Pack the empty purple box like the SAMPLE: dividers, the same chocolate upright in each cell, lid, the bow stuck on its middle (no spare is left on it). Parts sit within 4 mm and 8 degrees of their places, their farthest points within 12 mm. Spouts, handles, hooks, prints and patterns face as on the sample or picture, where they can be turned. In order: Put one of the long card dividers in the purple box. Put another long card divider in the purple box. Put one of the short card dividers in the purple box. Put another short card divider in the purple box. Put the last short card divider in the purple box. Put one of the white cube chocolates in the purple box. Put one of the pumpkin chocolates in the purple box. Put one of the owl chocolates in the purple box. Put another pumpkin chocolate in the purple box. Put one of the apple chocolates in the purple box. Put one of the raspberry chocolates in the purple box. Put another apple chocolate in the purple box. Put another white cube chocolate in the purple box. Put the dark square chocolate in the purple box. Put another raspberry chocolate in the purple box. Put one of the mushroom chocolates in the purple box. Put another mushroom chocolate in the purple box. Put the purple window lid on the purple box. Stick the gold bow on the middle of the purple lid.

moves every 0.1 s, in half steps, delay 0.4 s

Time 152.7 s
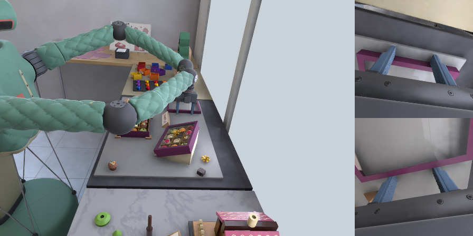C530 R525650517500600500600500506070e458597408 L522650559500600500600500506070e412563616

hold
R492486502 L497484493500502500500
R488470497502504499500 L495468489500504500500
R469446486502512499500e500478491 L491444477500514500500
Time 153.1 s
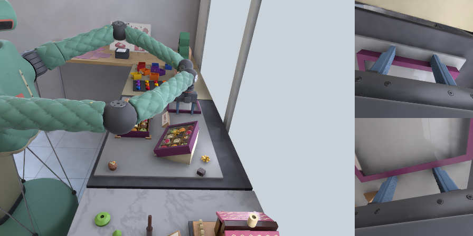C530 R525650517500600499600500506070e458597409 L523650559500600500600500506070e412563616

R449430473502522499500 L485428463498522501500e507484483
R429430458502532499500 L476430445498532501500e510482480
R414446450501540502500 L473444433500540500500e514486478
R406472447501544502500 L470472428500544500500e520500477
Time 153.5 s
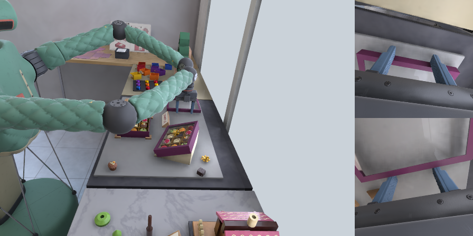C530 R524647516500600499600500504070e458596408 L522647559500600500600500504070e412561616

R408486451501544502500 L471488425498546501500
R407494454503544501500 L467496422498546501500
R410496455503544501500 L467498421498544501500
R410496455501544502500 L464496415498546501500
